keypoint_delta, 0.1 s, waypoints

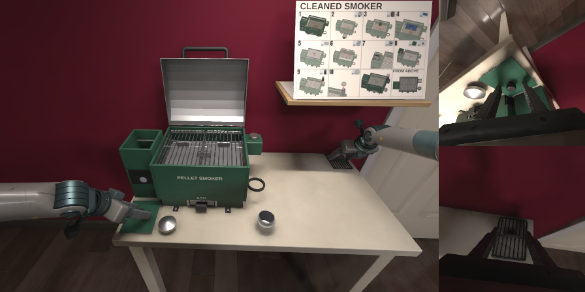R 565 582 757, 2 82 57, 100 0 -3, 72. L -271 575 445, 28 82 50, -87 0 50, 55. Base. Head -18 34. Camera 606, 0 56 83, 100 0 0

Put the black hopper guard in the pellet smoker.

R499500500542500499462500501 L501500499498499501498499502 B499499500 E501500
